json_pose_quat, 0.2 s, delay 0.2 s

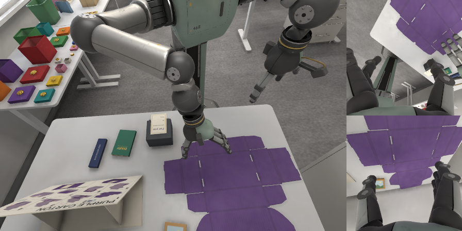R 633 -247 1008, 28 13 -95, 21 96 20, 126, tips 0 -75 145, 23 74 147, 0 74 147, -23 74 147. L 573 -17 1156, -7 0 -100, 32 -95 -2, 105, tips 0 63 146, 23 -103 129, 0 -60 147, -23 -103 129. Base. Camera 844 -374 1566, -57 11 -81, 33 94 -11
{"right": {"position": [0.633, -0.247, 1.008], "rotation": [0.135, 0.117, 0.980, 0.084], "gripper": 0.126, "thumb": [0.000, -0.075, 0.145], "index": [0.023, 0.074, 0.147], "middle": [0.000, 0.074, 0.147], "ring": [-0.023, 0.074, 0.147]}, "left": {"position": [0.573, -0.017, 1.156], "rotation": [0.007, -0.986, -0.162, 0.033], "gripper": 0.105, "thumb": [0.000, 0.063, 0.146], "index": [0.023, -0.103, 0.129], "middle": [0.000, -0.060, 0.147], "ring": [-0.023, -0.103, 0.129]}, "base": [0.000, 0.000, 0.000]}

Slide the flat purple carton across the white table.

{"right": {"position": [0.654, -0.258, 0.987], "rotation": [0.137, 0.117, 0.980, 0.084]}, "left": {"position": [0.596, -0.014, 1.127], "rotation": [0.003, -0.950, -0.306, 0.060], "gripper": 0.079, "thumb": [0.000, 0.053, 0.145], "middle": [0.000, -0.042, 0.144]}}
